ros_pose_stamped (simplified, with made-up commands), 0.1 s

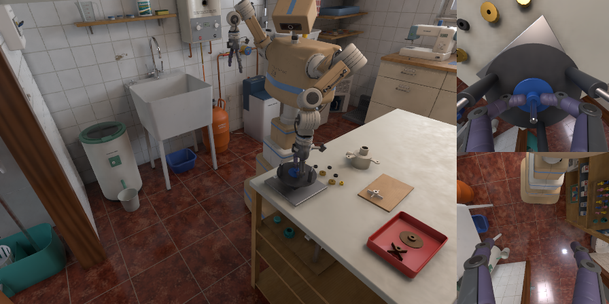R 336 -84 334, 0 0 -100, 0 100 0, 126, tips 0 -74 146, 0 74 147. L 365 566 66, 6 -2 -100, 41 91 1, 18, tips 0 18 126, 0 -16 126. Base. Camera 898 1208 702, -30 -78 -55, -92 39 -5
right_pose: {position: {x: 0.3363, y: -0.0844, z: 0.3342}, orientation: {x: 0.000, y: -1.000, z: 0.001, w: 0.002}}
right_gripper: {position: 0.1261}
right_thumb: {thumb_x: 0.0000, thumb_y: -0.0744, thumb_z: 0.1461}
right_index: {index_x: 0.0000, index_y: 0.0736, index_z: 0.1467}
left_pose: {position: {x: 0.3652, y: 0.5661, z: 0.0658}, orientation: {x: 0.209, y: 0.977, z: -0.004, w: 0.033}}
left_gripper: {position: 0.0176}
left_thumb: {thumb_x: 0.0000, thumb_y: 0.0181, thumb_z: 0.1258}
left_index: {index_x: 0.0000, index_y: -0.0161, index_z: 0.1261}
base: {forward: 0.0000, left: 0.0000, turn_left: 0.000}

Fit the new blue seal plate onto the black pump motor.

right_pose: {position: {x: 0.3366, y: -0.0836, z: 0.3345}, orientation: {x: 0.000, y: -1.000, z: 0.002, w: 0.002}}
left_pose: {position: {x: 0.3649, y: 0.5659, z: 0.0635}, orientation: {x: 0.210, y: 0.977, z: -0.006, w: 0.032}}
left_gripper: {position: 0.0285}
left_thumb: {thumb_x: 0.0000, thumb_y: 0.0245, thumb_z: 0.1289}
left_index: {index_x: 0.0000, index_y: -0.0231, index_z: 0.1292}
base: {forward: -0.0002, left: 0.0000, turn_left: 0.000}
